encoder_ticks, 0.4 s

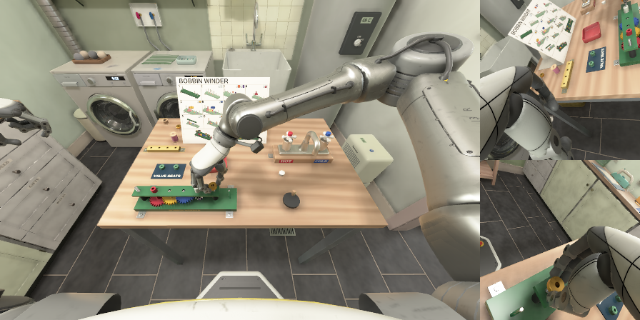R joints 96 39 -85 126 110 -42 -25, 400 86 100, -1 -1 -100, -52 86 0, 19, tips 15 31 134, 26 66 135, 7 67 135, -11 47 60. L joints 12 108 -10 88 139 -73 -61, 487 604 202, 0 0 -100, -58 82 0, 28, tips 15 -20 122, 17 -81 123, 7 -47 80, -11 -44 71. Torso joints 635. Base. Head 0 48. Camera 133 3 512, 67 0 -75, 0 -100 0
3138,2495,1085,3478,3303,1575,1764,19,15,31,134,26,66,135,7,67,135,-11,47,60,2183,3271,1935,3045,3631,1223,1355,28,15,-20,122,17,-81,123,7,-47,80,-11,-44,71,635,0,0,2048,2048,2594

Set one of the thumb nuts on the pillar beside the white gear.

3111,2475,1105,3452,3335,1528,1662,4,14,43,131,24,58,133,7,63,134,-11,46,61,2182,3272,1935,3045,3632,1223,1354,28,15,-20,122,17,-81,123,7,-47,80,-11,-44,71,635,0,0,2048,2047,2594
